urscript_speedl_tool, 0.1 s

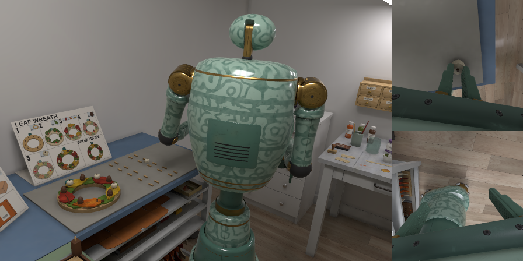R 468 741 1420, 0 100 0, 97 0 -25, 110. L 61 689 1576, 0 100 0, 88 0 47, 16. Base. Camera 1530, 2 33 94, 100 -6 0

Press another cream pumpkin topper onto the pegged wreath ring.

speedl(in_tool([0.000, 0.000, 0.000, 0.00, 0.00, 0.00]), a=5) # right
rq_move(0) # right
speedl(in_tool([0.000, 0.000, 0.000, 0.00, 0.00, 0.00]), a=5) # left
rq_move(218) # left
set_base([0.000, 0.000, 0.00])
